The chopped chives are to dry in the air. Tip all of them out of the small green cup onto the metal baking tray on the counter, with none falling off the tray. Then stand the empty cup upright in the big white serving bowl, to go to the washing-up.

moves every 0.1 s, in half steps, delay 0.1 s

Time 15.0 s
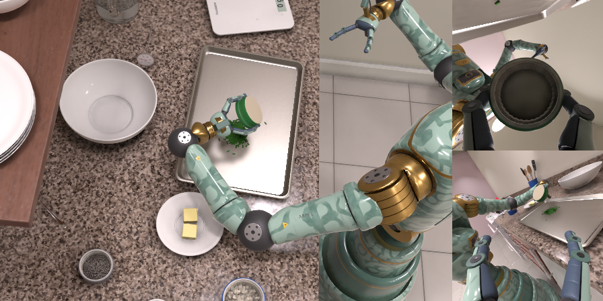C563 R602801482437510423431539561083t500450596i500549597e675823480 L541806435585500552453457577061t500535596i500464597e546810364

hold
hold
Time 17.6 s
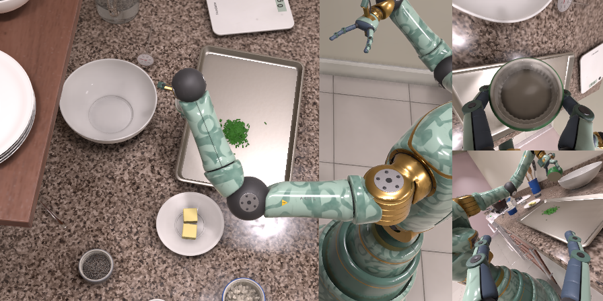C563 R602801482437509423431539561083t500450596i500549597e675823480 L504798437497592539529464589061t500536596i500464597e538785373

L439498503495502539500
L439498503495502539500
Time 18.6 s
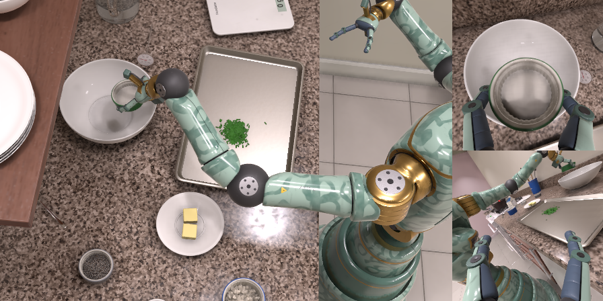C563 R602801482437510423431539561083t500450596i500549597e675823480 L472800438441575530543498590061t500536596i500464597e538785379

L493500498498500510500
hold
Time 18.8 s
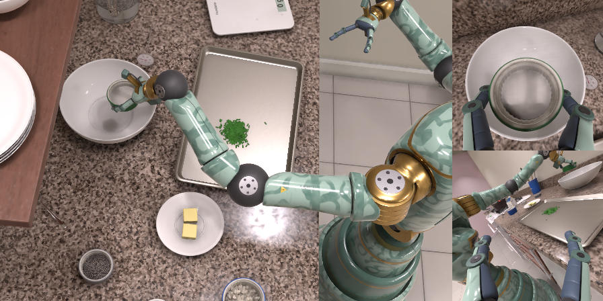C563 R602801482437509423431539561083t500450596i500549597e675823480 L470801438438573529543500590061t500536596i500464597e538785379

hold
hold
L497514503
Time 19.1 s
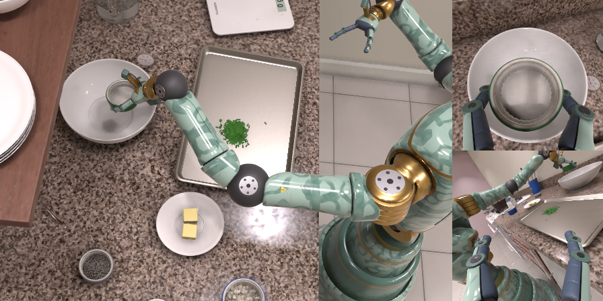C563 R602801482437510423431539561083t500450596i500549597e675823480 L470801438438572529543501590061t500536596i500464597e538785379

L490534506
L485552508503500500500
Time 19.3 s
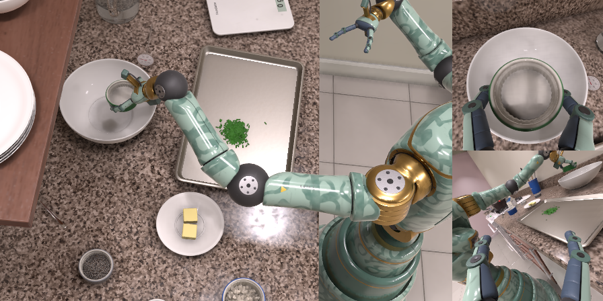C563 R602801482437510423431539561083t500450596i500549597e675823480 L469803438438573529543501590061t500536596i500464597e538786381

L484562509
L485564508
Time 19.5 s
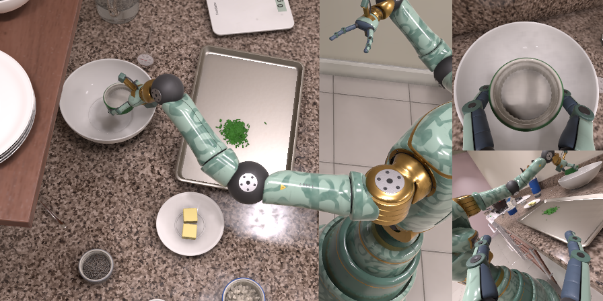C563 R602801482437509423431539561083t500450596i500549597e675823480 L467809440438572530543500590061t500536596i500464597e539789383

L490560506
L494546502
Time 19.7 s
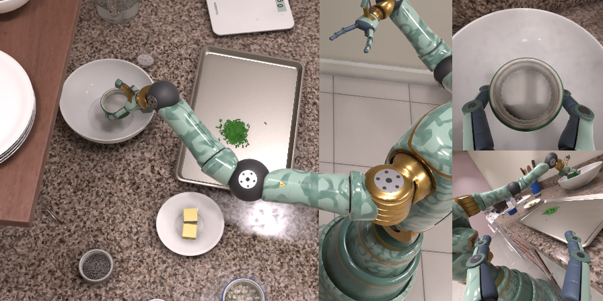C563 R602801482437509423431539561083t500450596i500549597e675823480 L465817441438572530543500590061t500536596i500464597e540791386

L498534501
L500524500
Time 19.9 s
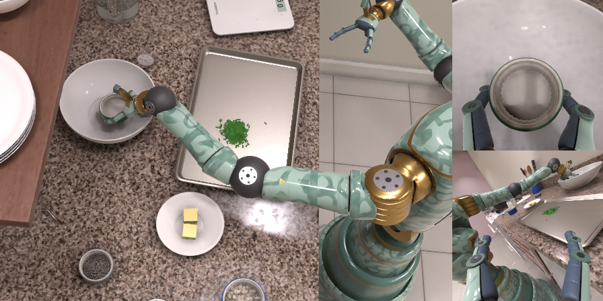C563 R602801482437509423431539561083t500450596i500549597e675823480 L464821441438572530543500590061t500536596i500464597e540791387

L502518499
L504514499
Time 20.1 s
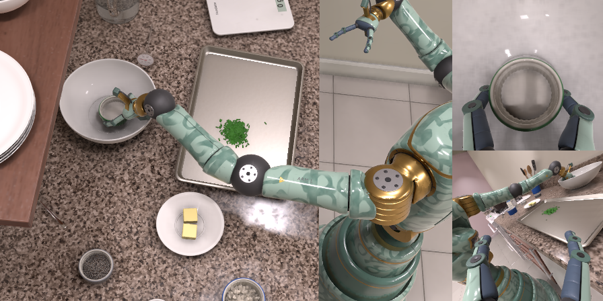C563 R602801482437509423431539561083t500450596i500549597e675823480 L464824441438572530543500590061t500536596i500464597e541793388

L504512499
L503510497
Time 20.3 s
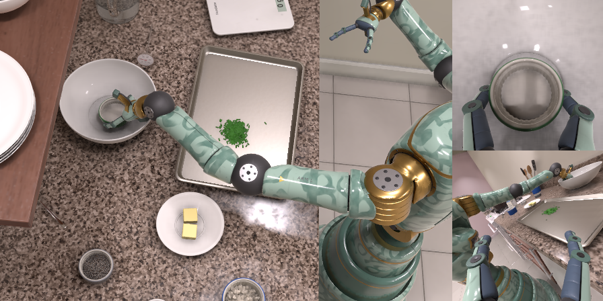C563 R602801482437509423431539561083t500450596i500549597e675823480 L464826441438572530543500590061t500536596i500464597e541793389

L503506497
L504500499
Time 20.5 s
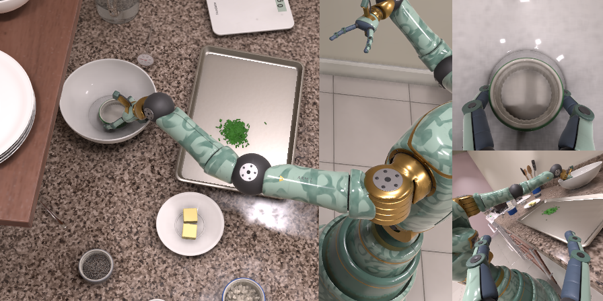C563 R602801482437509423431539561083t500450596i500549597e675823480 L464827441438572530543500590061t500536596i500464597e541794389

hold
hold
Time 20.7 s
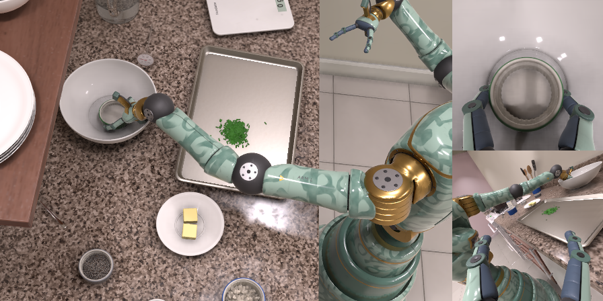C563 R602801482437509423431539561083t500450596i500549597e675823480 L464828441438572530543500590061t500536596i500464597e541794390

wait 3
L505498496
hold
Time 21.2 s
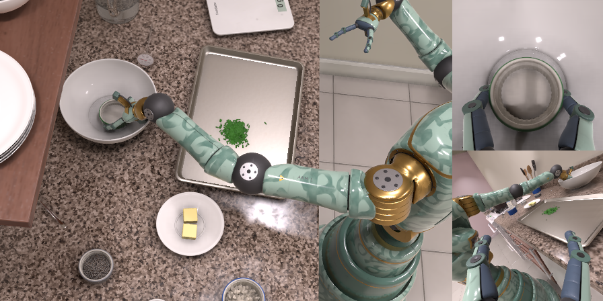C563 R602801482437509423431539561083t500450596i500549597e675823480 L464828442438572530543500590061t500536596i500464597e541794390

hold
hold
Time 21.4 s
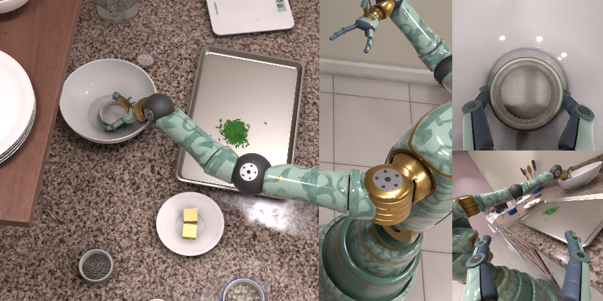C563 R602801482437509423431539561083t500450596i500549597e675823480 L464828441438572530543500590061t500536596i500464597e541794389

Lt500480498i500531495
Lt500501500i500500501
Lt500502500i500498500
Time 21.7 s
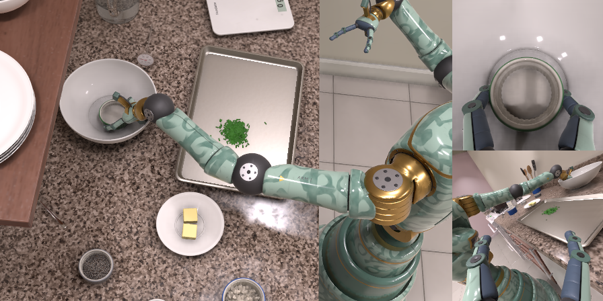C563 R602801482437509423431539561083t500450596i500549597e675823480 L464828441438572530543500590063t500537596i500463597e541794389

Lt500504500i500496500
Lt500508500i500493500
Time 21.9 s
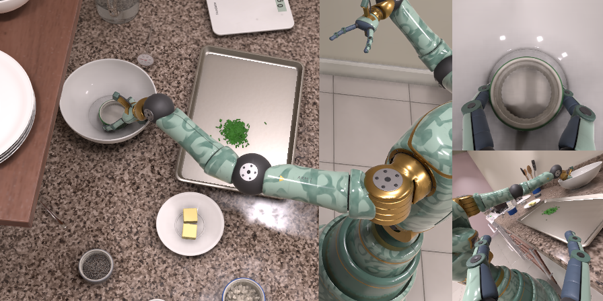C563 R602801482437509423431539561083t500450596i500549597e675823480 L464828441438572530543500590068t500539596i500461597e541794389

Lt500508500i500493500
Lt500504500i500497500
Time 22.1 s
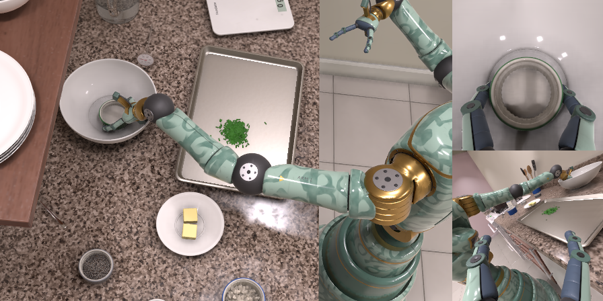C563 R602801482437509423431539561083t500450596i500549597e675823480 L464828441438572530543500590078t500544596i500456597e541794389

hold
L509484495t500504500i500496500
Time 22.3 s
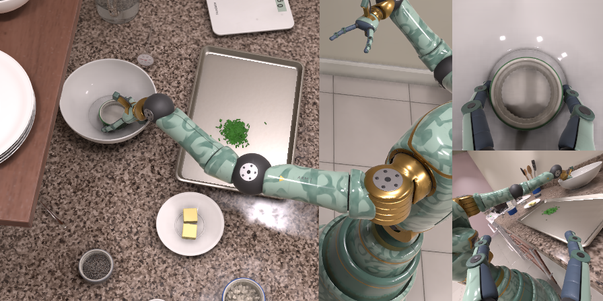C563 R602801482437509423431539561083t500450596i500549597e675823480 L464828441438572530543500590079t500545596i500455597e541794389

L515460492
L523434487
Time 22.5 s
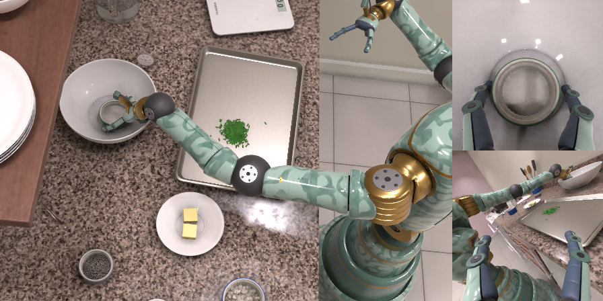C563 R602801482437509423431539561083t500450596i500549597e675823480 L464825441438572530543500590083t500548596i500453597e541794388

L535416482
L544406477
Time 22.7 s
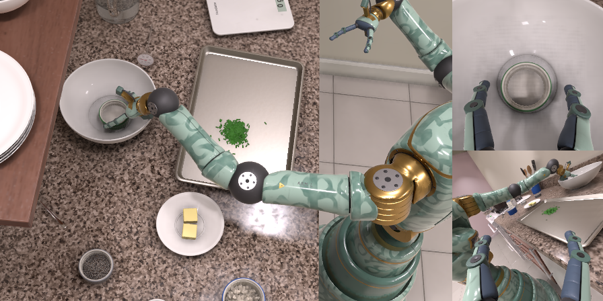C563 R602801482437509423431539561083t500450596i500549597e675823480 L468815439438572530543500590083t500550596i500450597e539791380

L548404476
L551412476
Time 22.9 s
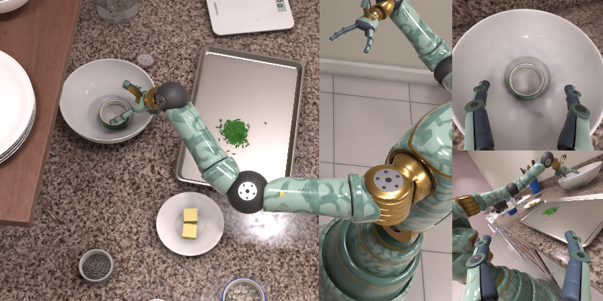C563 R602801482437509423431539561083t500450596i500549597e675823480 L473805437438572530543500590083t500550596i500450597e538788375

L551422476
L545436479
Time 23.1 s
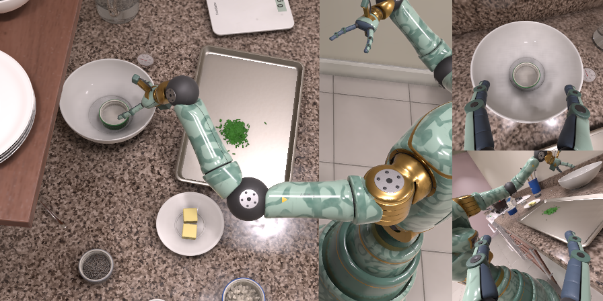C563 R602801482437509423431539561083t500450596i500549597e675823480 L479797434438572530543500590083t500550596i500450597e538785370

L534454484
L522472489
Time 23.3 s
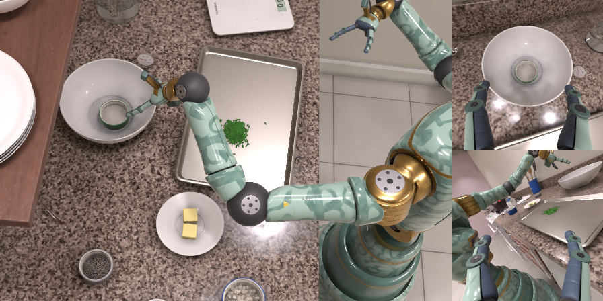C563 R602801482437509423431539561083t500450596i500549597e675823480 L482791432438572530543500590083t500550596i500450597e538784368

hold
hold
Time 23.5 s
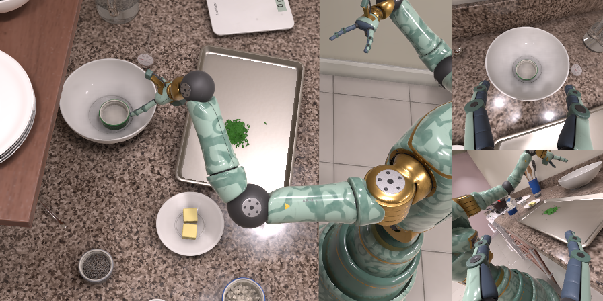C563 R602801482437509423431539561083t500450596i500549597e675823480 L483790432438572530543500590083t500550596i500450597e538783367

hold
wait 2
L500498500
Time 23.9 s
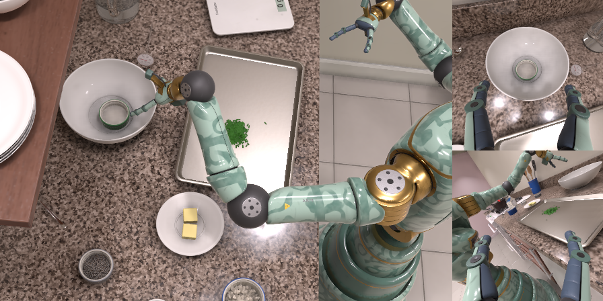C563 R602801482437509423431539561083t500450596i500549597e675823480 L483790432438572530543500590083t500550596i500450597e538783367

hold
hold
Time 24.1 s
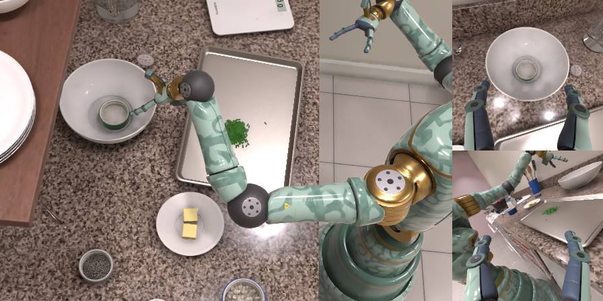C563 R602801482437509423431539561083t500450596i500549597e675823480 L483790432438572530543500590083t500550596i500450597e538783367

hold
hold
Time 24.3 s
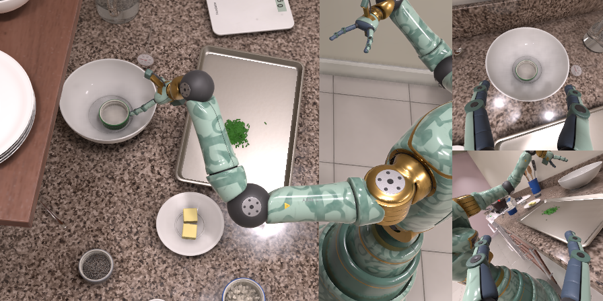C563 R602801482437509423431539561083t500450596i500549597e675823480 L483790432438572530543500590083t500550596i500450597e538783368

hold
hold
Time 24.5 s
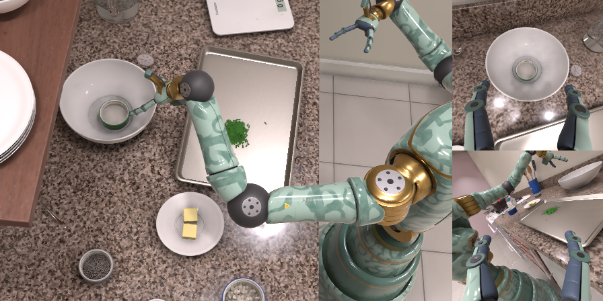C563 R602801482437509423431539561083t500450596i500549597e675823480 L483790432438572530543500590083t500550596i500450597e538783368

hold
hold
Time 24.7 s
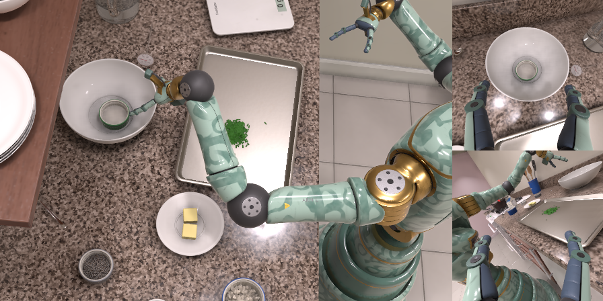C563 R602801482437509423431539561083t500450596i500549597e675823480 L483790432438572530543500590083t500550596i500450597e538783368

hold
hold
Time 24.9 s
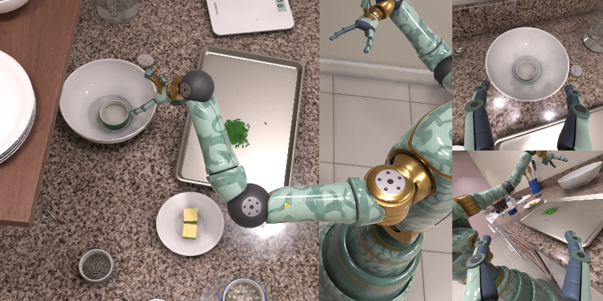C563 R602801482437509423431539561083t500450596i500549597e675823480 L483790432438572530543500590083t500550596i500450597e538783368

done
